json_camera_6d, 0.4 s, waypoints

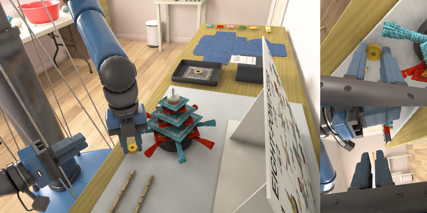R -201 88 532, 72 -44 53, 6 80 59, 12. L -76 109 581, 6 80 60, 98 -17 13, 27. Base. Camera 473, -6 -80 -59
{"right": {"position": [-0.201, 0.088, 0.532], "rotation": [0.688, 0.398, -0.606, 0.059, 0.802, 0.594], "gripper": 0.012}, "left": {"position": [-0.076, 0.109, 0.581], "rotation": [-0.199, -0.577, 0.792, 0.978, -0.165, 0.125], "gripper": 0.027}, "base": [0.000, 0.000, 0.000]}

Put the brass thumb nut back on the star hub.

{"right": {"position": [-0.179, 0.085, 0.535], "rotation": [0.688, 0.398, -0.607, 0.059, 0.802, 0.594], "gripper": 0.012}, "left": {"position": [-0.083, 0.036, 0.527], "rotation": [-0.656, -0.418, 0.629, 0.753, -0.428, 0.500], "gripper": 0.000}, "base": [0.000, 0.000, 0.000]}
